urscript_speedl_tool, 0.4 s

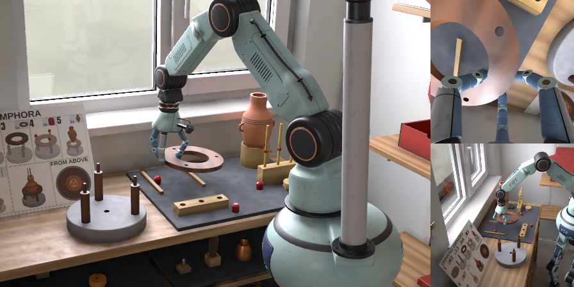R -120 705 1766, -4 100 -1, -95 -4 -32, 48, tips 0 -36 147, 25 15 146, -25 15 145. Base. Camera 830, 1 35 94, 100 -4 0

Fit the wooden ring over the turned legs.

speedl(in_tool([0.088, 0.211, -0.068, 0.07, 0.01, 0.29]), a=5)
rq_move(197)
set_thumb([0.000, 0.000, 0.000])
set_index([0.000, 0.000, 0.000])
set_middle([0.000, 0.000, 0.000])
set_base([0.000, 0.000, 0.000])
